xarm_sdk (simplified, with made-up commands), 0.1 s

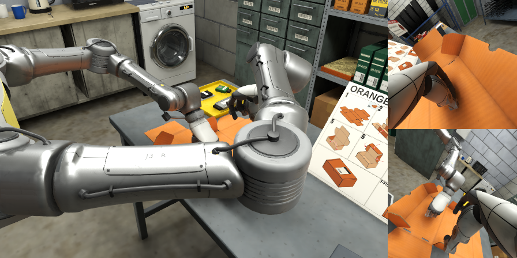R 665 -111 189, 0 9 -100, -5 99 9, 37, tips 12 10 129, 17 80 123, 7 47 79, -11 44 71. L 602 -8 1, 0 0 -100, -8 100 0, 0, tips 19 -41 118, 21 -51 119, 8 -48 68, -12 -46 60. Base. Camera 155 -675 667, 44 71 -55, 84 -54 -3
right.set_servo_cartesian([664.7, -110.7, 189.0, 174.6, 0.0, -177.4])
right.set_gripper_position(304)
right.move_thumb(12.4, 10.1, 129.0)
right.move_index(17.2, 80.1, 123.1)
right.move_middle(7.0, 46.7, 79.4)
right.move_ring(-10.6, 43.6, 70.6)
left.set_servo_cartesian([602.3, -7.8, 1.3, -179.9, 0.2, -175.4])
left.set_gripper_position(0)
left.move_thumb(18.6, -41.5, 118.1)
left.move_index(20.8, -51.3, 119.1)
left.move_middle(7.5, -48.3, 67.7)
left.move_ring(-11.6, -46.4, 60.0)
base.move(0.0, 0.0, 0.0)

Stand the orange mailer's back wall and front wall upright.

right.set_servo_cartesian([708.1, -114.7, 167.5, 170.5, -0.2, -178.9])
right.set_gripper_position(274)
right.move_thumb(13.1, 13.9, 126.9)
right.move_index(17.1, 80.3, 123.1)
right.move_middle(7.0, 46.6, 79.8)
right.move_ring(-10.6, 43.7, 70.8)
left.set_servo_cartesian([601.1, -6.1, -9.6, -180.0, 0.1, -175.4])
left.move_thumb(19.5, -56.5, 114.6)
left.move_index(23.6, -39.8, 112.6)
left.move_middle(7.5, -47.8, 68.2)
left.move_ring(-11.1, -46.2, 60.3)
base.move(-0.1, 0.0, 0.0)
